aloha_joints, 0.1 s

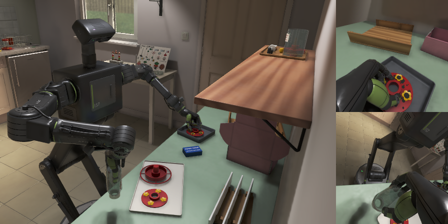R joints 99 54 -104 87 129 -99 -112, 405 -283 164, 1 -1 -100, -82 57 -1, 47, tips 16 17 124, 21 79 126, 5 80 126, -12 72 122, -27 74 109. L joints 116 111 -147 115 -164 23 -63, 386 462 30, 48 -43 -77, -66 -75 1, 23, tips 15 -21 124, 15 -71 125, 6 -45 63, -10 -43 56, -22 -42 51. Torso joints 425. Base. Camera 945 -851 741, -46 80 -39, 86 51 4
[2.020, 1.931, -2.574, 2.006, -2.871, 0.399, -1.096, 0.23, 0.015, -0.021, 0.124, 0.015, -0.071, 0.125, 0.006, -0.045, 0.063, -0.010, -0.043, 0.056, -0.022, -0.042, 0.051, 1.728, 0.949, -1.809, 1.519, 2.251, -1.724, -1.963, 0.49, 0.016, 0.017, 0.124, 0.021, 0.079, 0.126, 0.005, 0.080, 0.126, -0.012, 0.072, 0.122, -0.027, 0.074, 0.109, 0.425, 0.000, 0.000, 0.000]

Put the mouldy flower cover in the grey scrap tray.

[2.024, 1.930, -2.577, 2.006, -2.871, 0.400, -1.096, 0.08, 0.016, -0.034, 0.122, 0.017, -0.057, 0.122, 0.006, -0.045, 0.063, -0.010, -0.043, 0.055, -0.021, -0.041, 0.051, 1.728, 0.948, -1.810, 1.519, 2.251, -1.723, -1.964, 0.34, 0.019, 0.057, 0.110, 0.021, 0.054, 0.120, 0.006, 0.062, 0.121, -0.011, 0.072, 0.122, -0.027, 0.074, 0.109, 0.421, 0.000, 0.000, 0.000]
